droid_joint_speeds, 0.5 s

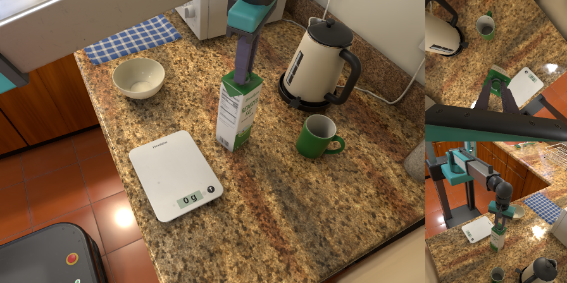R joints 6 105 276 0 -105 -132, 811 -78 240, 0 0 -100, -80 -59 0, 26. Torso joints 685. Camera 510 -473 660, 31 50 -81, 89 -46 5

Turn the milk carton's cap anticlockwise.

[0.00, 0.06, 0.002, 0.00, -0.05, -1.25, 0.70, 0.001]
